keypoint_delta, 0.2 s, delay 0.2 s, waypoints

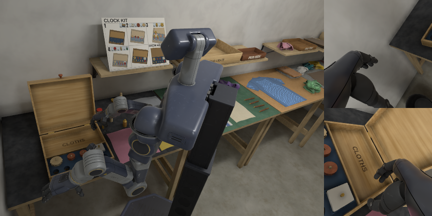R -211 872 920, 0 100 -1, -92 0 39, 46, tips 15 16 124, 24 77 125, 6 77 125, -10 40 66, -22 39 60. L -241 801 481, 0 100 1, 100 0 6, 96, tips 15 12 123, 21 -106 124, 4 -106 125, -13 -107 122, -28 -104 102. Base. Camera 996, 9 59 80, 99 -15 0

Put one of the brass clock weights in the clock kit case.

R548500565494501499505501502t500500500i500500500m500500500r500500499l500500500 L500500500500500499500500501 B500500500
